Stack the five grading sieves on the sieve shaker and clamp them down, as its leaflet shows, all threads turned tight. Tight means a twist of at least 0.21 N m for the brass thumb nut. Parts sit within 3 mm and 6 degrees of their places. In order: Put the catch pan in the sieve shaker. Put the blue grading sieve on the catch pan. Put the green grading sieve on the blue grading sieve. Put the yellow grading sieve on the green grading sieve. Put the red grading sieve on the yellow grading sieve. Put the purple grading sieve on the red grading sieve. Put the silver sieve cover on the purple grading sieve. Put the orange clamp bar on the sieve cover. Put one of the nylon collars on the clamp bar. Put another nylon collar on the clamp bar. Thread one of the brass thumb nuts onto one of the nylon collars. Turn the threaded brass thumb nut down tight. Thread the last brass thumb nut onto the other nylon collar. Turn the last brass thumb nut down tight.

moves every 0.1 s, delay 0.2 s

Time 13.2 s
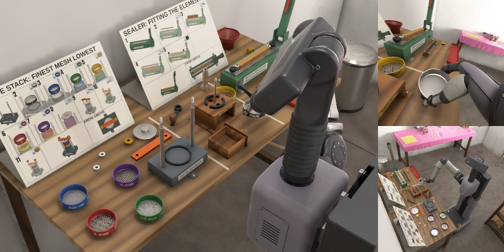C541 R557745558467583545580500560074t513496605i520583605m505582605r491536548e576644501

R454480438500505499500
R454481437499505499500
R454482437499505499500
R454484437499504500500
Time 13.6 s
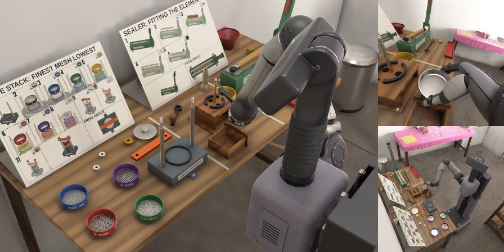C541 R543738540470583547584500555074t513496605i520583605m505582605r491536547e566637492

R453486438499503500500
R452487439
R448490441499499500500
R445493445499497500500
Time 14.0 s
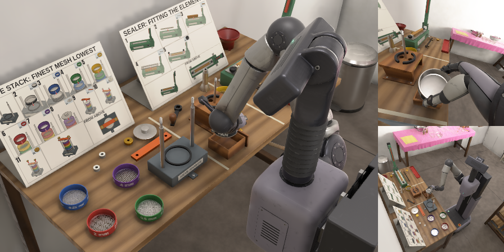C541 R531734524472583548586500551074t513496605i520583605m505582605r491536547e557633484

R444500456499492500500
R443507469499488500500
R446516487499484500500
R450523502500482500500
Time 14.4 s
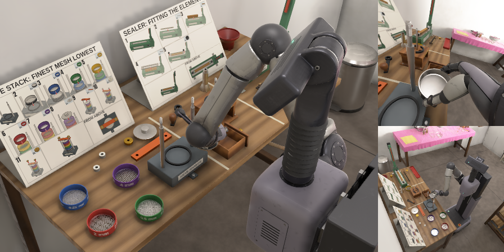C541 R515731508471584547585500553074t513496605i520583605m505582605r491536547e547634477

R459526511500483500500
R470525514500486500500
R481517510
R491509506500495500500
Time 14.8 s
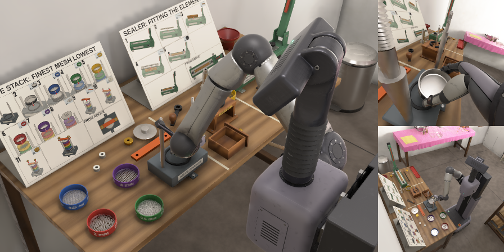C541 R498739506464584540574499568074t513496605i520583605m505582605r491536547e537640476

hold
Rt500535499
hold
hold
